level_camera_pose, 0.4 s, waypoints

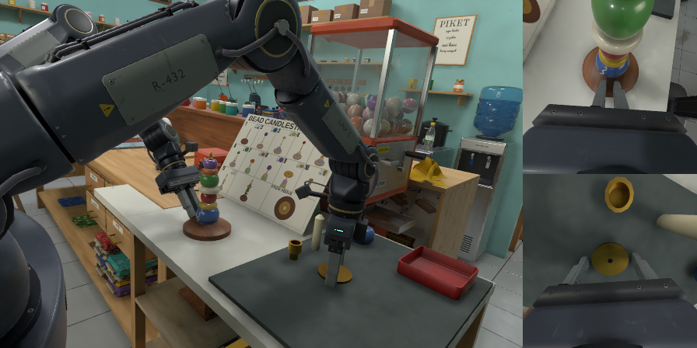R 178 334 570, 0 100 0, 37 0 93, 80. L -142 321 771, 52 76 -39, -60 0 -80, 13. Base. Camera 355, 2 26 97, 100 -9 0
R544584393500600500537500593080 L464580443552576461440500420013 B500500500

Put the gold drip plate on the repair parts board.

R540576395495600504541498591076 L464582443552576462441500420013
